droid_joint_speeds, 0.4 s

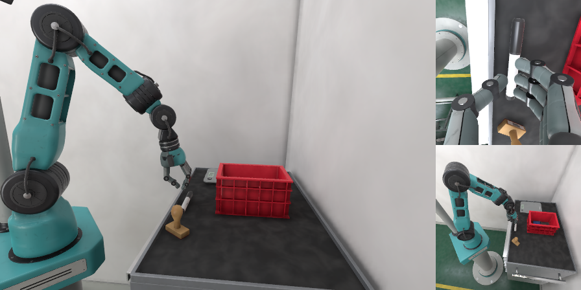R joints 20 9 130 -2 29 17, 370 -121 70, 21 -5 -98, 79 -58 20, 7, tips 0 -8 121, 19 15 123, 0 13 123, -19 11 123. Camera 25 -715 350, 63 75 -21, 77 -64 2

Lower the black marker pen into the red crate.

[0.04, 0.18, -0.20, -0.02, 0.22, 0.16, 0.72, 0.000, -0.036, 0.000, 0.000, 0.027, 0.000, 0.000, 0.030, 0.001, 0.000, 0.031, 0.001]
